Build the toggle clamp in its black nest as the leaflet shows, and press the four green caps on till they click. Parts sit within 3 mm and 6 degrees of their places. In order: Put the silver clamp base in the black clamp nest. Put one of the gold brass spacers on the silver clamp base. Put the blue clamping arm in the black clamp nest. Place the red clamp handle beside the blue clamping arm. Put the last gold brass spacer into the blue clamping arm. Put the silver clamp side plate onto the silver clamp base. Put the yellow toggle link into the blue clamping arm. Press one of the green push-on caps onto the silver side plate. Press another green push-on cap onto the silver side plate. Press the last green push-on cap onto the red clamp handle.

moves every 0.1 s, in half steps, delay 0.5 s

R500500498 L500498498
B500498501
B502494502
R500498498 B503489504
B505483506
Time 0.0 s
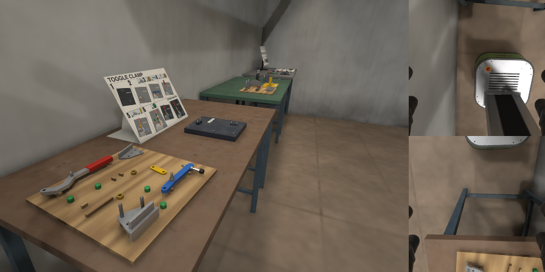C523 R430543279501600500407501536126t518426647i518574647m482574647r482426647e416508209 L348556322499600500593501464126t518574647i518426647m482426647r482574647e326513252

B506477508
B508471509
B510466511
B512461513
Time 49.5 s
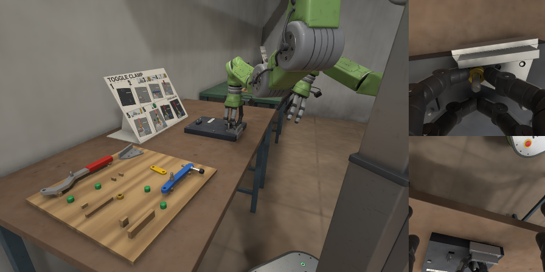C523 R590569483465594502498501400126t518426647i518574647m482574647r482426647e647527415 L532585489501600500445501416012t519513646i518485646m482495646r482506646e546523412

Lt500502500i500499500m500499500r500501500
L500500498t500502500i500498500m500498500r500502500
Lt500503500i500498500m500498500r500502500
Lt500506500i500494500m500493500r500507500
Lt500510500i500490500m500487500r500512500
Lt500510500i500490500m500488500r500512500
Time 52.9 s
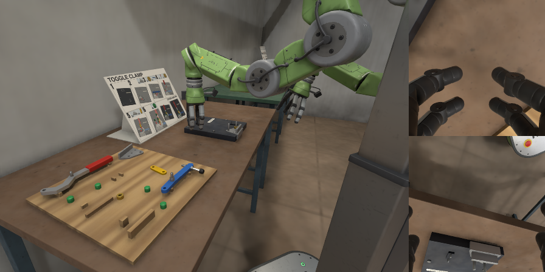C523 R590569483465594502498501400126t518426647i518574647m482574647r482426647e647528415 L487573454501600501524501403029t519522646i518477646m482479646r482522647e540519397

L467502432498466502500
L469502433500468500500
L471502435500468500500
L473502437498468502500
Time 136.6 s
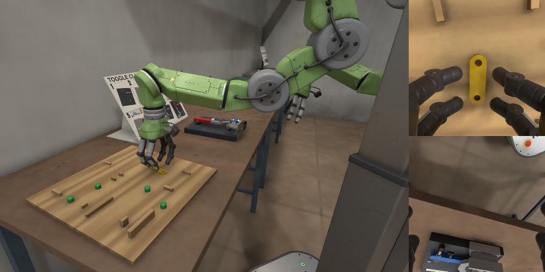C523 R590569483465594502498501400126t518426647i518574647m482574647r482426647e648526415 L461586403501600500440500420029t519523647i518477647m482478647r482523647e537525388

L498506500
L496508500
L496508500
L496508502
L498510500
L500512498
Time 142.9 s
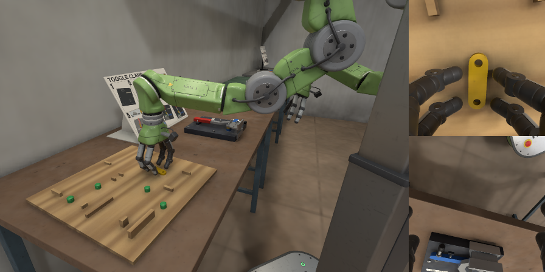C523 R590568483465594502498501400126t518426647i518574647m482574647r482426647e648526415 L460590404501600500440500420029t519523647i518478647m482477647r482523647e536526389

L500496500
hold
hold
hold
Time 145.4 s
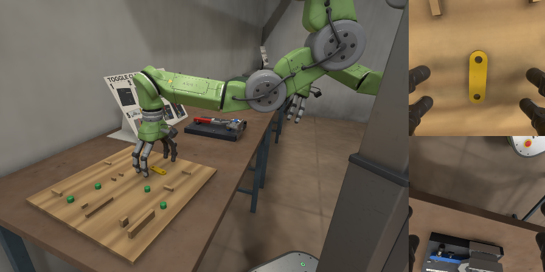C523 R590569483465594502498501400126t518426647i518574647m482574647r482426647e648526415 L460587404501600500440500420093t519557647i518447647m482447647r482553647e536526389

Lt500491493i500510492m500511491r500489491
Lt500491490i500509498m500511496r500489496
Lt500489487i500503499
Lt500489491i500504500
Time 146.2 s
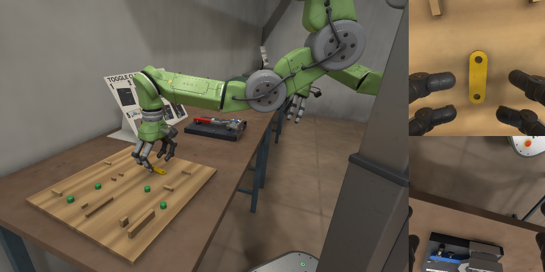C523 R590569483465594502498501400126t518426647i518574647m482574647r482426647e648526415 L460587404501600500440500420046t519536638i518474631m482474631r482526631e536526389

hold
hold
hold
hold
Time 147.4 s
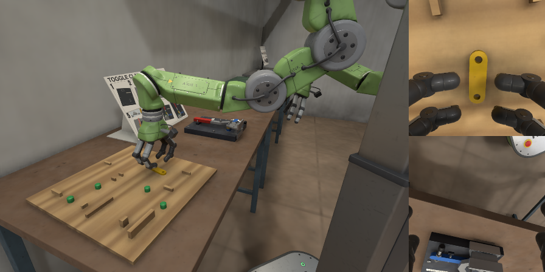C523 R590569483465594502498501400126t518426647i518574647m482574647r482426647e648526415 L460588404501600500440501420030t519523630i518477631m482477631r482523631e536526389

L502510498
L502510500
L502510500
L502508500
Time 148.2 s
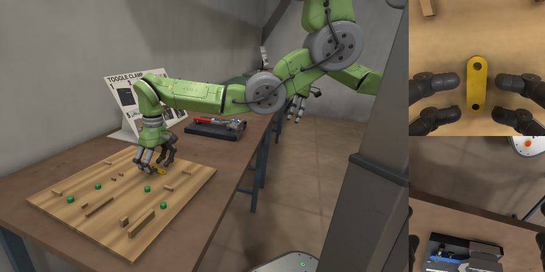C523 R590569483465594502498501400126t518426647i518574647m482574647r482426647e648526415 L460592403501600500440501420030t519523630i518477631m482477631r482523631e536527389

hold
L500502498
hold
L502502500
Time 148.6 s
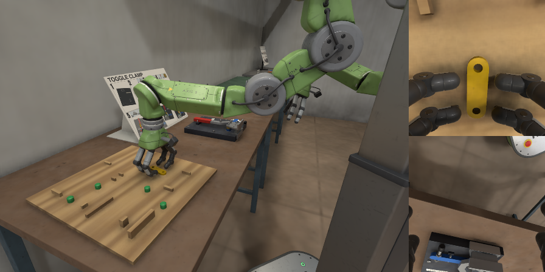C523 R590569483465594502498501400126t518426647i518574647m482574647r482426647e648526415 L460594403501600500440500420030t519523630i518477631m482477631r482523631e536528389

L502498500
hold
hold
hold
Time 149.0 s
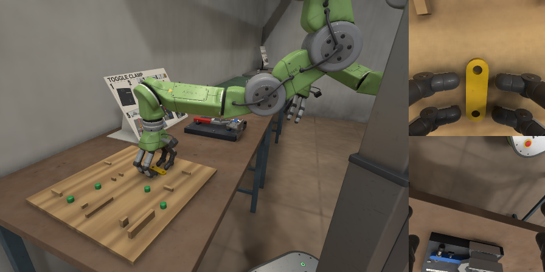C523 R590568483465594502498501400126t518426647i518574647m482574647r482426647e648526415 L460595403500600500440500420030t519523630i518477631m482477631r482523631e536528389

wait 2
Lt500496500i500505500m500505500r500495500
hold
Li500505500m500505500r500495500
Lt500497500i500505500m500505500r500495500
Lt500497500i500505500m500505500r500495500
Lt500497500i500505500m500505500r500495500
Lt500497500i500500499m500499500r500500499
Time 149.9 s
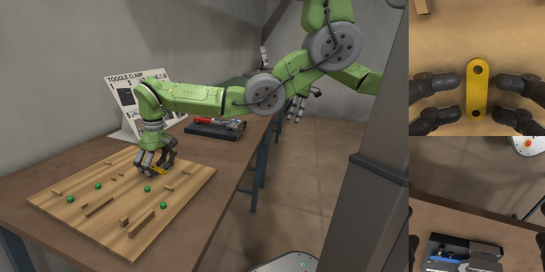C523 R590569483465594502498501400126t518426647i518574647m482574647r482426647e648526415 L460595403501600500440500420028t519522631i518478631m482478631r482522631e535528389

L502502498t500500499i500503498m500503498r500497498
Lt500498498i500506497m500507496r500493496
Lt500498498i500507497m500508496
hold
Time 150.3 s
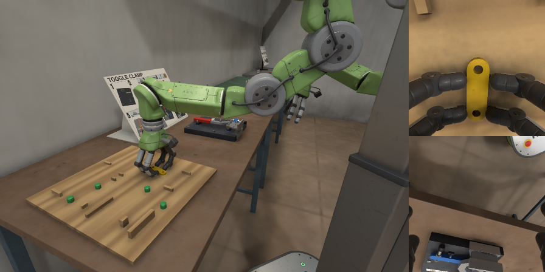C523 R590569483465594502498501400126t518426647i518574647m482574647r482426647e648526415 L460595403500600500440500420018t519518631i518484631m482484631r482516631e535528389

hold
hold
hold
hold
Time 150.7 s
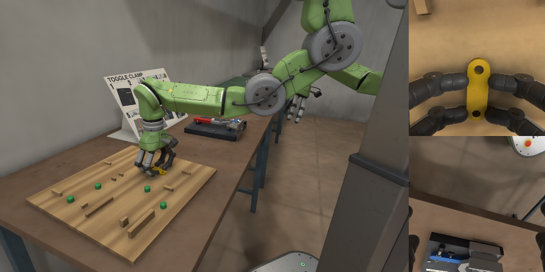C523 R590569483465594502498501400126t518426647i518574647m482574647r482426647e648526415 L460595403500600500440500420015t519517630i518485630m482485630r482516630e536528389

L502502500
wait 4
L500500500
L500498500
L502494500
L502490500
L502488498
L500486498m500505498r500493497
L500488498
L502488500
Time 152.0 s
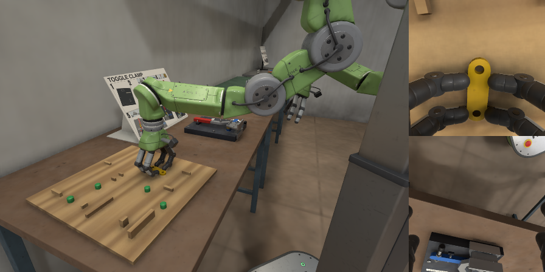C523 R590569483465594502498501400126t518426647i518574647m482574647r482426647e648526415 L460595403501600500440500420015t519517630i518486630m482485630r482516630e535528389

L502492500
L500494500
hold
hold
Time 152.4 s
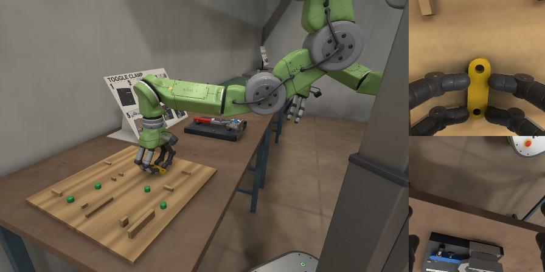C523 R590569483465594502498501400126t518426647i518574647m482574647r482426647e648526415 L460592403500600500440500420015t519517630i518486630m482485630r482516631e536527389

L502498498
hold
hold
hold
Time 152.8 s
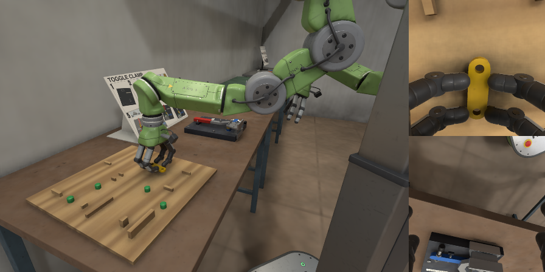C523 R590569483465594502498501400126t518426647i518574647m482574647r482426647e648526415 L460591403500600500440500420015t519517630i518486630m482485630r482516631e536527389

hold
hold
Li500504498
Lr500493496
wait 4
L502494500
L502488500
L502482500
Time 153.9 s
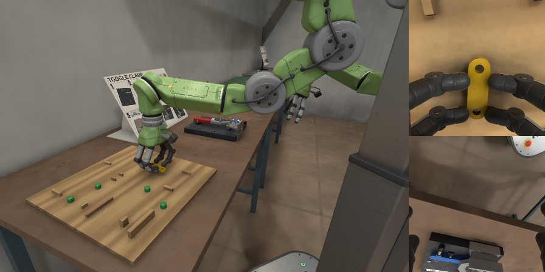C523 R590569483465594502498501400126t518426647i518574647m482574647r482426647e648526415 L460591403501600500440500420015t519517630i518486630m482485630r482516631e536527389

L502476502
L504466504
L506462508
L505456514
L507454518500498500500
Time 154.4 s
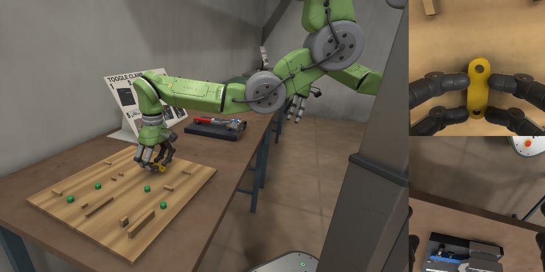C523 R590569483465594502498501400126t518426647i518574647m482574647r482426647e648526415 L460590403500600500440500420015t519517630i518486630m482485630r482516631e536526389

L511454533
L512458545500496500500
L517470559502496498500
L523482567502496498500
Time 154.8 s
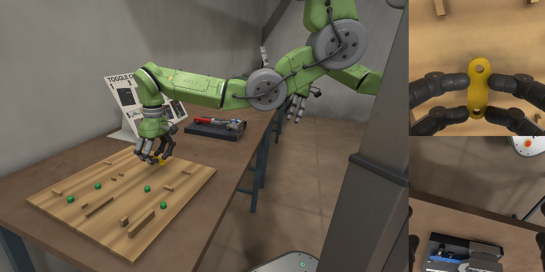C523 R590569483465594502498501400126t518426647i518574647m482574647r482426647e648526415 L460584405500600500440500420015t519517630i518486630m482485630r482516631e536524389

L531492577500494500500
L534498584500494500500
L538500586502494500500
L540500584502494500500
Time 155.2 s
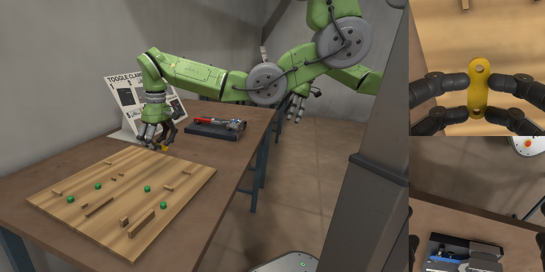C523 R590569483465594502498501400126t518426647i518574647m482574647r482426647e648526415 L462575411500600500442500419015t519517630i518486630m482485630r482516631e536521390

L544500580502494498500
L548498580502494498500
L551498578502494500500
L551498574502494500500
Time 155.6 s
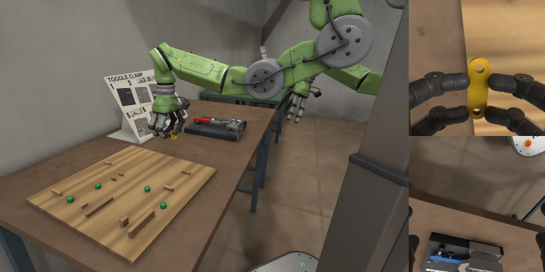C523 R590569483465594502498501400126t518426647i518574647m482574647r482426647e648526415 L469573429500600500445500416015t519517630i518486630m482485630r482516631e537518394

L555498571502494500500
L557498571502496500500
L559498571502496500500
L561498569502494498500
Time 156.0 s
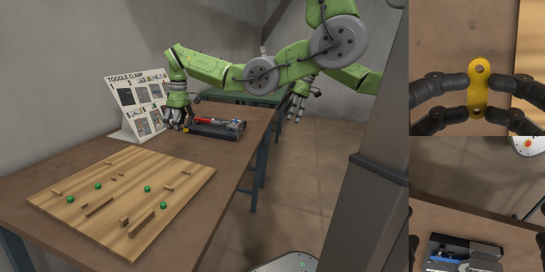C523 R590569483465594502498501400126t518426647i518574647m482574647r482426647e648526415 L477573445500600500449500414015t519517630i518486630m482485630r482516631e537517397

L563498567500494498500
L563498563500494498500
L563496559502494500500
L562496553
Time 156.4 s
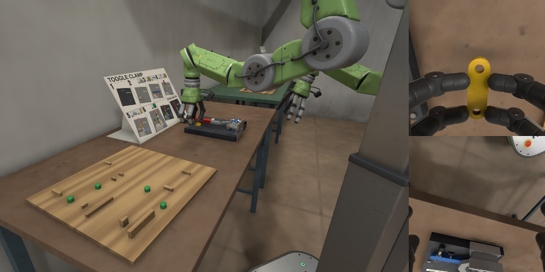C523 R590569483465594502498501400126t518426647i518574647m482574647r482426647e648526415 L488573460499600500452500412015t519517630i518486630m482485630r482516631e538516401

L556498547502496500500
L552500540r500492496
L546502536502496498500
L543504530
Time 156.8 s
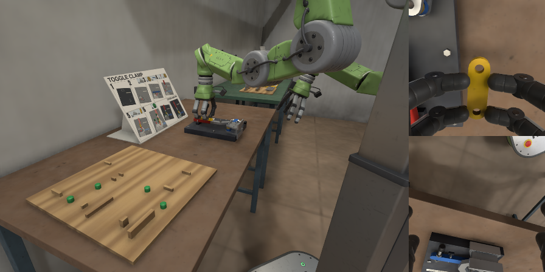C523 R590569483465594502498501400126t518426647i518574647m482574647r482426647e648526415 L501573475500600500456500410015t519517630i518486630m482485630r482516630e539514408

L537506524500498500500
L531506519500498500500m500506497
L523510513
L516514507
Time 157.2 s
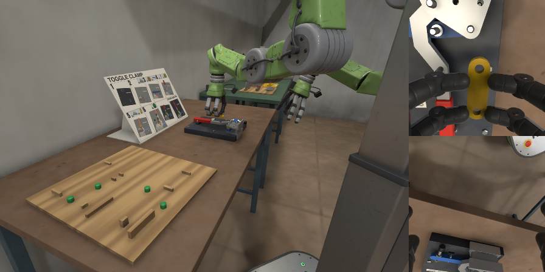C523 R590569483465594502498501400126t518426647i518574647m482574647r482426647e648526414 L513573485499600500459500409015t519517630i518486630m482485630r482515630e541513413

L508514500
L502510498
hold
L500500498502498500500
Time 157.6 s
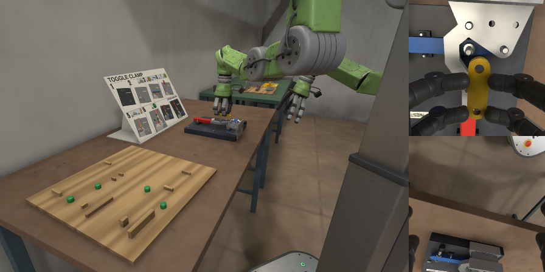C523 R590569483465594502498501400126t518426647i518574647m482574647r482426647e648526415 L521575492499600500461500408015t519517630i518486630m482485630r482515630e543512417

hold
L500498498500500500500
hold
hold
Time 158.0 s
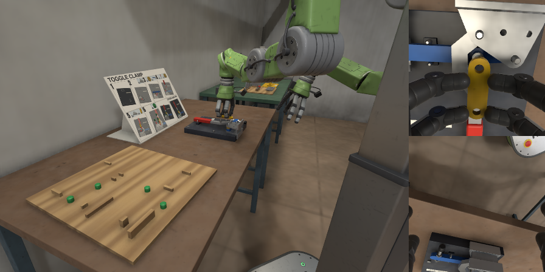C523 R590569483465594502498501400126t518426647i518574647m482574647r482426647e648526414 L522577492500600500461500408015t519517630i518486630m482485630r482515630e543513417

L500500498
L500502498
L502506498
L502508500
L502506500
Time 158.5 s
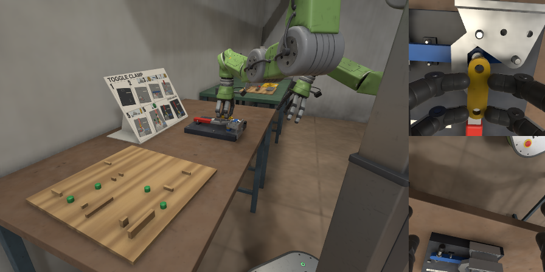C523 R590569483465594502498501400126t518426647i518574647m482574647r482426647e648526415 L522578492500600501461501408015t519517630i518486630m482485630r482515630e543513417

Le498510504
hold
hold
hold
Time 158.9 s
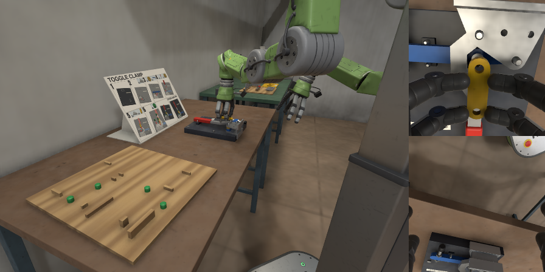C523 R590569483465594502498501400126t518426647i518574647m482574647r482426647e648526415 L522579492500600501461501408015t519517630i518486630m482485630r482515630e543514417

hold
hold
L500498496
hold
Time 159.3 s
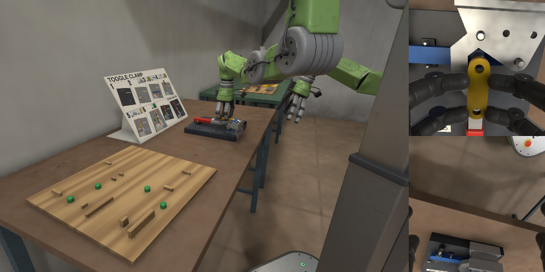C523 R590569483465594502498501400126t518426647i518574647m482574647r482426647e648526415 L523579493500600501461501408015t519517630i518486630m482485630r482515630e543515417

Li500504499
L500500498
hold
Li500504498
L500498500
hold
L502500498
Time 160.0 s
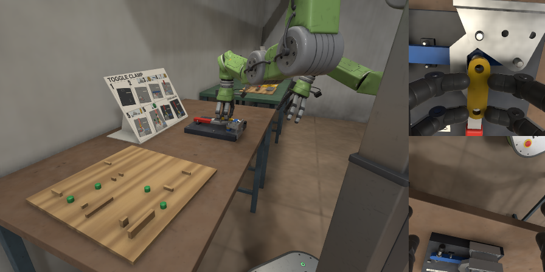C523 R590569483465594502498501400126t518426647i518574647m482574647r482426647e648526415 L522579492500600501461501408015t519517630i518486630m482485630r482515630e543515417

L502502498
hold
L500502500
hold
L500502498
L500502498
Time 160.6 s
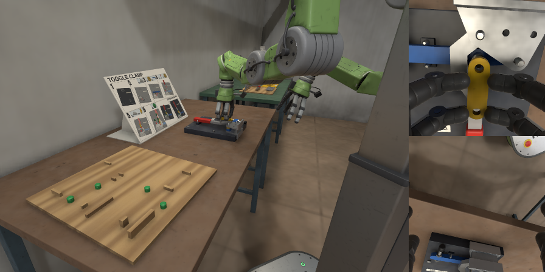C523 R590569483465594502498501400126t518426647i518574647m482574647r482426647e648526415 L523580493500600501461501408014t519516630i518486631m482485630r482515630e543515417

L500504498
L500504498
L500504500
L502504500
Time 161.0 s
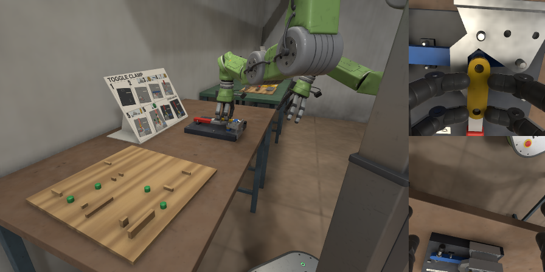C523 R590569483465594502498501400126t518426647i518574647m482574647r482426647e648526415 L523580493500600501461501408014t519516630i518486631m482485630r482515630e543515417

L502506498
L502506498
L500504498
L500502498
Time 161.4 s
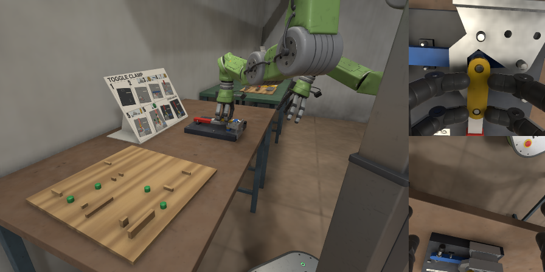C523 R590569483465594502498501400126t518426647i518574647m482574647r482426647e648526415 L523581493500600501461501408014t519516630i518486631m482485630r482515630e543515417

L500502498
L500502498
L500502498
hold
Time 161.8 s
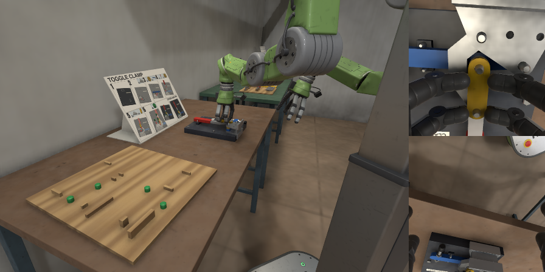C523 R590569483465594502498501400126t518426647i518574647m482574647r482426647e648526415 L523583493500600501461501408014t519516630i518486631m482485630r482515630e543516418

hold
Lt500499500i500502499m500503499r500496498
Lt500500501i500501500m500501500r500499500
Lt500501500i500499500m500499500r500501500
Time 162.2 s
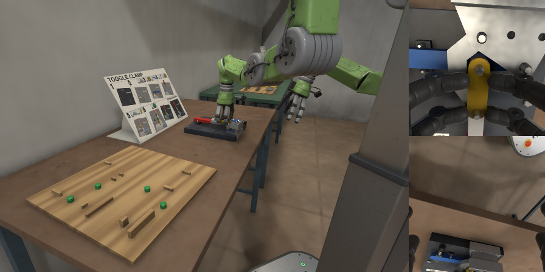C523 R590569483465594502498501400126t518426647i518574647m482574647r482426647e648526415 L523583493500600501461501408014t519516630i518486631m482485630r482515630e543516418

Lt500502500i500498500m500498500r500502500
Lt500503500i500497500m500497500r500503500
Lt500504500i500496500m500496500r500504500
Li500495500m500496500r500504500
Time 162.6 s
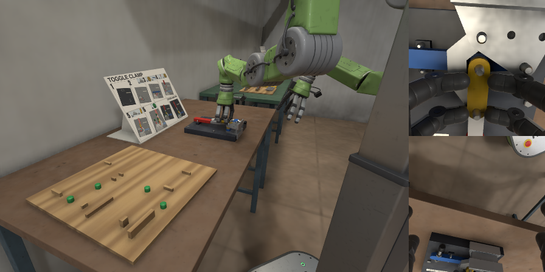C523 R590569483465594502498501400126t518426647i518574647m482574647r482426647e648526415 L523584493500600501461501408015t519517630i518486630m482485630r482515631e543516418

hold
Lm500498500
Lt500500501
L500496498
L500492498
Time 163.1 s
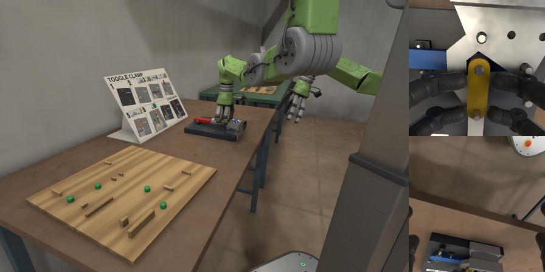C523 R590569483465594502498501400126t518426647i518574647m482574647r482426647e648526415 L522584493500600501461501408022t519520630i518482630m482482631r482519631e543516418

L502484498
L502476498
L496468496
L488466491
L475468485
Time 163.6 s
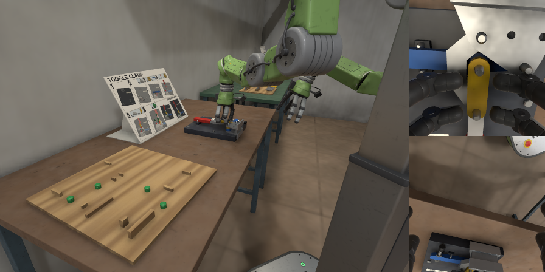C523 R590569483465594502498501400126t518426647i518574647m482574647r482426647e648526415 L523583493500600501461501408026t519521631i518479631m482479631r482521631e543516418

L459476476
L447482470
L438488461
L432494453
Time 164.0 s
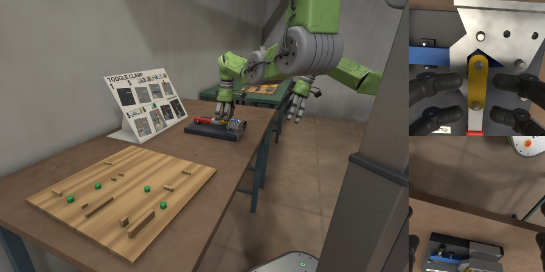C523 R590569483465594502498501400126t518426647i518574647m482574647r482426647e648526415 L522579492500600501461501408026t519521631i518479631m482479631r482521631e543514417

L426496447
L429496443
L431496439
L435496435
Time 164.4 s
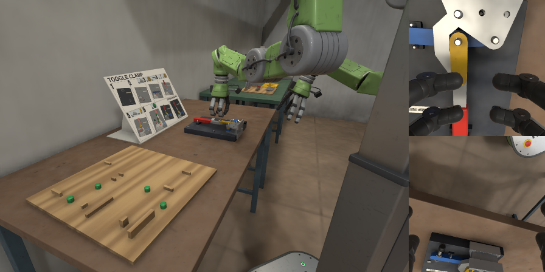C523 R590569483465594502498501400126t518426647i518574647m482574647r482426647e648526415 L515574488500600501461501408026t519521631i518479631m482479631r482521631e541513415

L437498431
L439500431
L439500427498502500500
L441500425
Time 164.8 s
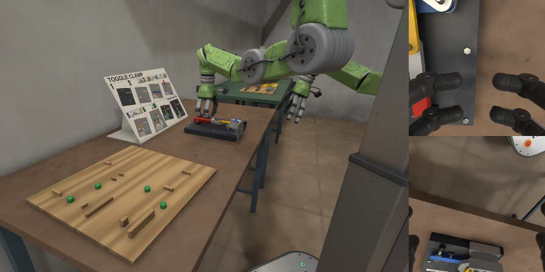C523 R590569483465594502498501400126t518426647i518574647m482574647r482426647e648526415 L500573478500600501461501408026t519521631i518479631m482479631r482521631e538513410

L445500421
L450500420
L452498420
L456498418
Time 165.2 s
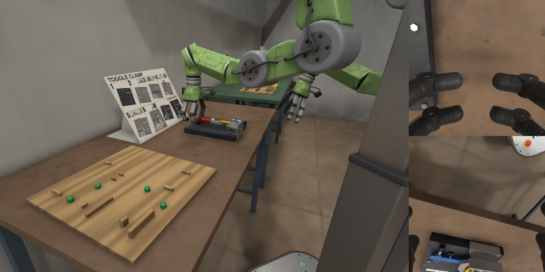C523 R590569483465594502498501400126t518426647i518574647m482574647r482426647e648526415 L486573464500600501461501408026t519521631i518479631m482479631r482521631e536514404

L458500416
L460500414
L464498414
L468496412
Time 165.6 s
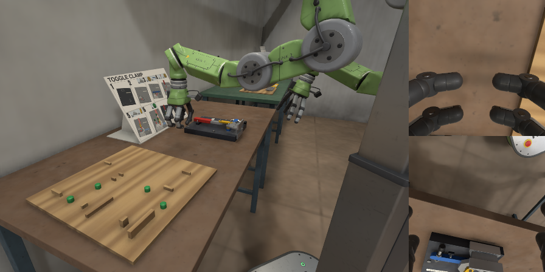C523 R590569483465594502498501400126t518426647i518574647m482574647r482426647e647526415 L474573448501600501460501408026t519521631i518479631m482479631r482521631e534515400

L472496411500502502500
L476498409
L480500407
L484502405498500500500
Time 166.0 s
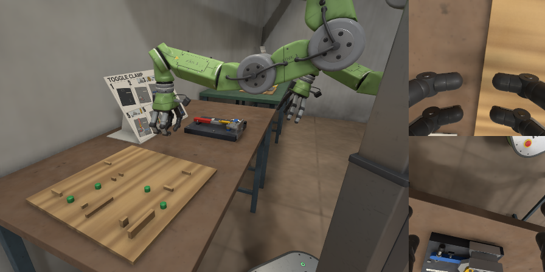C523 R590569483465594502498501400126t518426647i518574647m482574647r482426647e648526415 L464573431501600501460501408026t519521631i518479631m482479631r482521631e533516395

L486502405
L490506411
L492510422
L497520434
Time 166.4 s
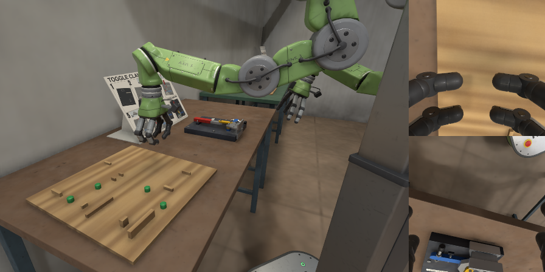C523 R590569483465594502498501400126t518426647i518574647m482574647r482426647e648526415 L458573412500600502460502409026t519521631i518479631m482479631r482521631e532517391

L501530444
L504536458
L503538474
L503536484
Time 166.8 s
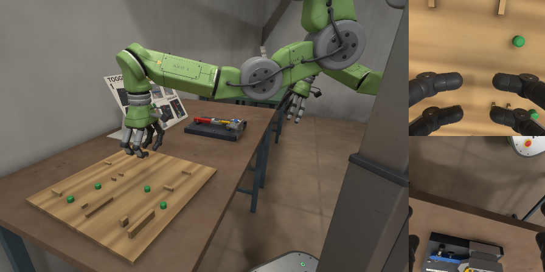C523 R590568483465594502498501400126t518426647i518574647m482574647r482426647e648526415 L454574393501600502460502409026t519521631i518479631m482479631r482521631e531518387

L500532492
L500524496
L502518500
L502510500
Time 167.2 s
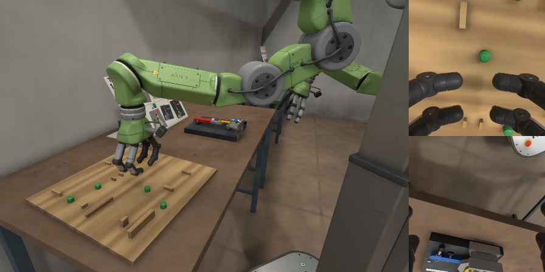C523 R590568483465594502498501400126t518426647i518574647m482574647r482426647e648526415 L454580381501600501459502409026t519521631i518479631m482479631r482521631e530521384

hold
hold
hold
hold
